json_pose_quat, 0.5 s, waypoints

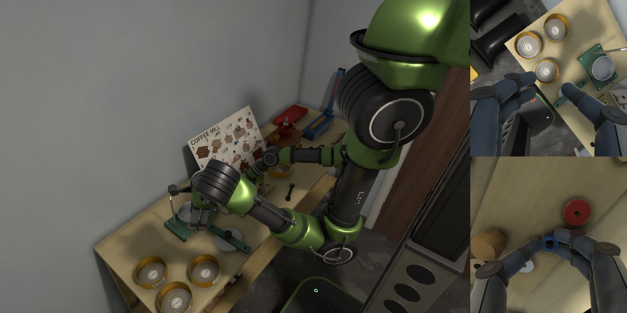R 515 -26 826, 0 1 -100, -77 -64 -1, 15, tips 0 -17 146, 12 15 147, -12 15 147. L 401 397 1156, 26 15 -95, 75 -65 10, 30, tips 0 24 146, 12 -23 147, -12 -23 147. Base. Camera -14 707 1765, 51 -59 -62, -76 -65 -1
{"right": {"position": [0.515, -0.026, 0.826], "rotation": [0.005, -0.906, 0.423, 0.000], "gripper": 0.015, "thumb": [0.000, -0.017, 0.146], "index": [0.012, 0.015, 0.147], "middle": [-0.012, 0.015, 0.147]}, "left": {"position": [0.401, 0.397, 1.156], "rotation": [0.012, -0.896, -0.418, -0.150], "gripper": 0.030, "thumb": [0.000, 0.024, 0.146], "index": [0.012, -0.023, 0.147], "middle": [-0.012, -0.023, 0.147]}, "base": [0.000, 0.000, 0.000]}

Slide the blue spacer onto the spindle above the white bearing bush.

{"right": {"position": [0.520, -0.047, 0.849], "rotation": [-0.001, -0.906, 0.423, -0.003], "gripper": 0.000, "thumb": [0.000, -0.005, 0.141], "index": [0.012, 0.008, 0.144], "middle": [-0.012, 0.007, 0.143]}, "left": {"rotation": [0.012, -0.897, -0.417, -0.148], "thumb": [0.000, 0.025, 0.146], "index": [0.012, -0.023, 0.146]}, "base": [0.000, 0.000, -0.001]}
